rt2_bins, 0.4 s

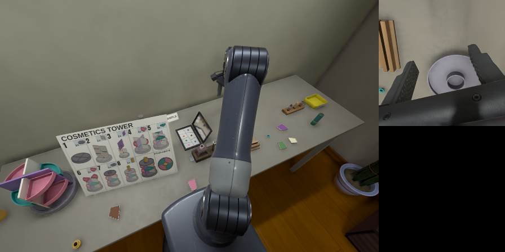R 542 -310 180, -6 5 -100, 97 24 -4, 70. Base. Camera 11 123 760, 57 -24 -78, -39 -92 0

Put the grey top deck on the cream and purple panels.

0 139 61 85 125 127 117 93 128 128 128
